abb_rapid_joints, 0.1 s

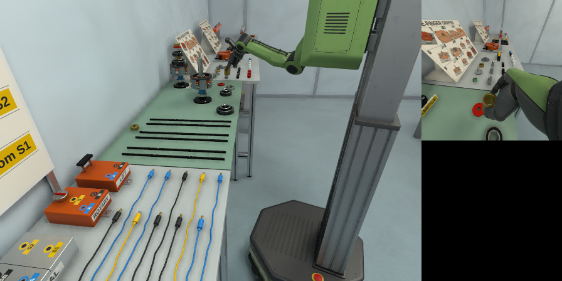R joints 21 34 90 -78 89, 601 -464 916, 51 7 -86, 14 -99 1, 18, tips 14 24 124, 16 69 125, 7 44 64, -10 42 56. Torso joints 706. Base. Camera 16 907 1303, 40 -76 -51, -90 -44 -4
MoveAbsJ [21.5,33.6,89.6,-77.6,89.3], vmax, fine, tool0;
g_MoveTo 18.3;
Set_thumb [14.2,23.5,123.9];
Set_index [15.9,69.3,125.1];
Set_middle [6.6,44.3,63.5];
Set_ring [-9.8,42.0,56.3];
Set_torso [705.7];
Set_base [0.0,0.0,0.0];

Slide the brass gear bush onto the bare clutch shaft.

MoveAbsJ [25.5,31.2,94.1,-82.7,85.3], vmax, fine, tool0;
g_MoveTo 3.4;
Set_thumb [16.8,44.9,118.0];
Set_index [17.9,50.0,119.5];
Set_middle [6.6,45.2,63.0];
Set_ring [-9.8,42.3,55.8];
